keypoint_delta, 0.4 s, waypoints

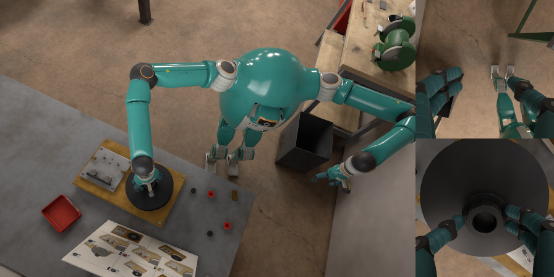R -108 949 240, 0 100 1, -92 0 -40, 54, tips 0 -36 145, 12 35 147, -12 35 146. L 637 888 262, 0 100 -1, -100 0 4, 62, tips 0 40 146, 12 -39 146, -12 -39 147. Base. Camera 1103, 13 89 43, 99 -14 0

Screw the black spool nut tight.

R500499500453500547548500454t500500500i500500500 L500500500496500500505500500t500500500i500500500m500499500 B500500500
